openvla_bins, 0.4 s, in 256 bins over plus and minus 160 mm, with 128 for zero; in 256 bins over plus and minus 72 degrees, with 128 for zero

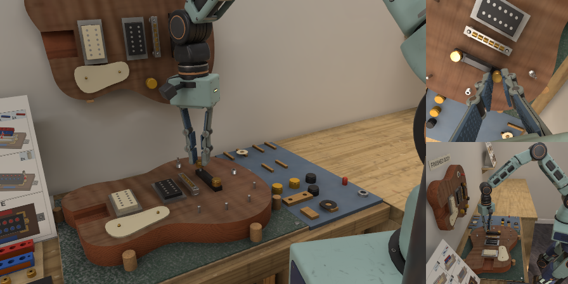R -32 30 783, 5 93 36, -93 -9 36, 19. Base. Camera 412, -5 -93 -36

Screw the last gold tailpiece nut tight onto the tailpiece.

128 132 130 128 128 128 19 128 128 128
